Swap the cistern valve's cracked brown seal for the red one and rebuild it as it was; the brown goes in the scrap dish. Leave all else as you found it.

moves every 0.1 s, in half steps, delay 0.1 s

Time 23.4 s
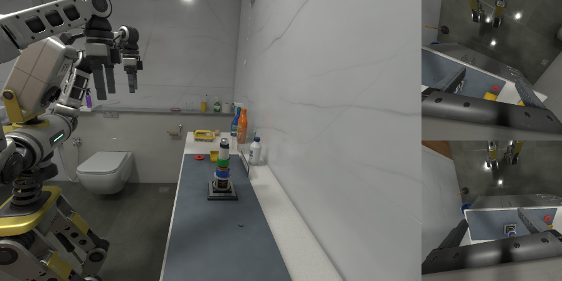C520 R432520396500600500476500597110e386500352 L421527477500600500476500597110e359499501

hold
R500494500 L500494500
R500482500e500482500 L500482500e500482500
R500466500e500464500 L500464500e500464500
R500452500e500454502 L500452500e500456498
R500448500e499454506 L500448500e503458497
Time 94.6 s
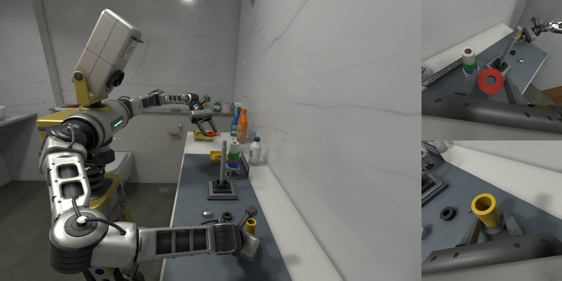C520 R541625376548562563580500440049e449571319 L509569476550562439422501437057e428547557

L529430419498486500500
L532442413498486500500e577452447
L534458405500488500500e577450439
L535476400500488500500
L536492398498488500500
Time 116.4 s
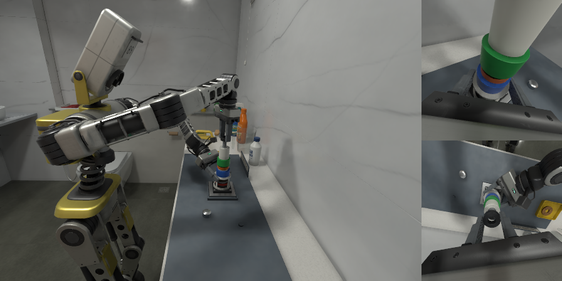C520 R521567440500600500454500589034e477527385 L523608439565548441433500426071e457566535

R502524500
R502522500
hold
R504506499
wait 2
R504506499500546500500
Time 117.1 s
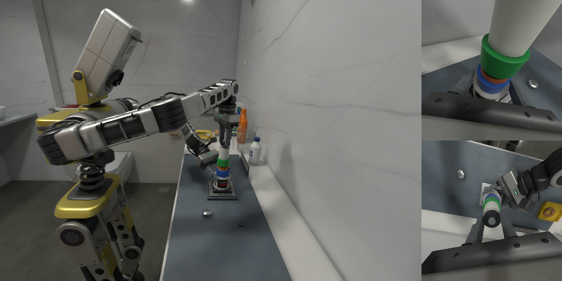C520 R521571440500600500454500589034e477529384 L523608439565548441433500426071e457566535

R504506499500592500500
R504506499500612500500e495488497
R504506499500614500500
R504506499500616500500
R505506497500616500500
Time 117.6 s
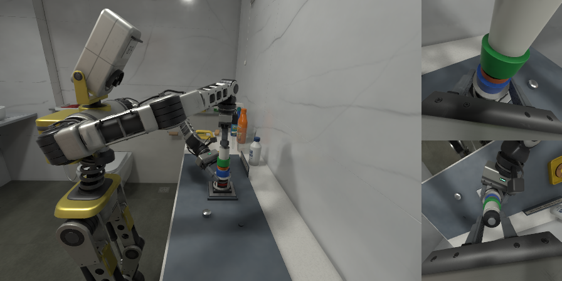C520 R521571440500600500544500590034e477527384 L523608439565548441433500426071e457566535

R505506497500616500500
R503506497498616500500
R503506497498616500500
R503506497500614500500
R503506497500614500500
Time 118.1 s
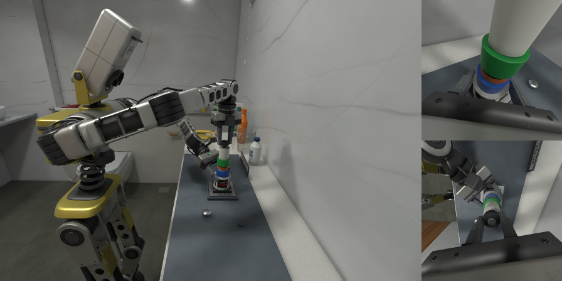C520 R521571441500600500599500516034e476525385 L523608439565548441433500426071e457566535

R503506497500616500500
R503506497500616502500e493486504
R501506496498614501500
R501506496498614501500
R501506496500616502500
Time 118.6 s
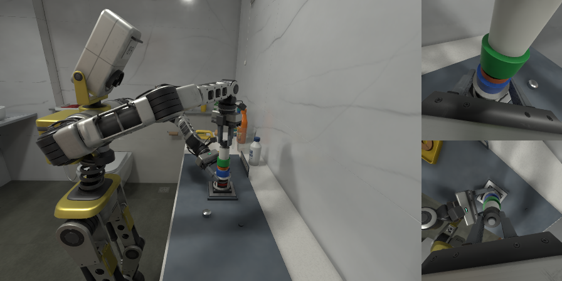C520 R521571441500600500556500417034e474522385 L523608439565548441433500426071e457566535

R500504498500616502500
R500504498500614502500
R500504498500614502500
R500504498500614502500
R500504498500614500500
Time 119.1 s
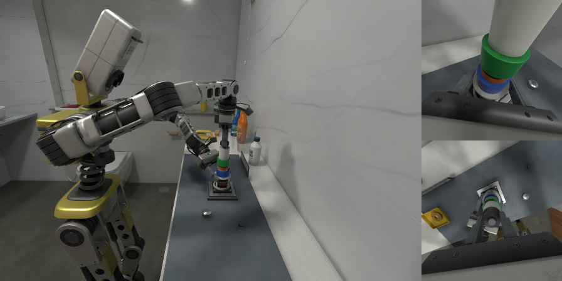C520 R521571440500600500465500406034e473519386 L523608439565548441433500426071e457566535

R500504498500614500500
R500504498500614500500
R502502500500614500500e490482508
R502502500500614500500
R502502500500606500500
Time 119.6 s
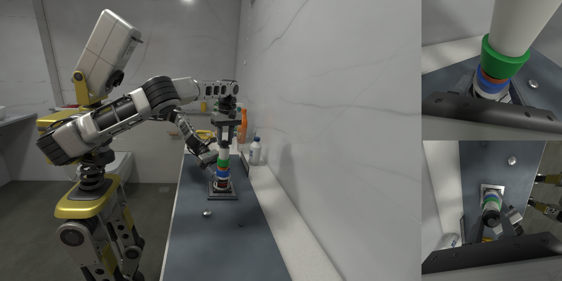C520 R521571440500600500401500483034e471516388 L523608439565548441433500426071e457566535

R502502500500568500500
hold
hold
hold
R502502499500500500512
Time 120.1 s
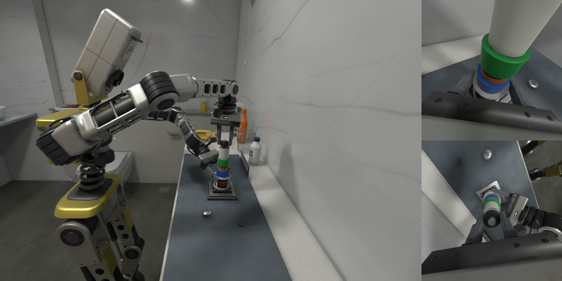C520 R521571440500600500403500523034e471515388 L523608439565548441433500426071e457566535

hold
hold
hold
R502500500500476500500
R502500500500430500500
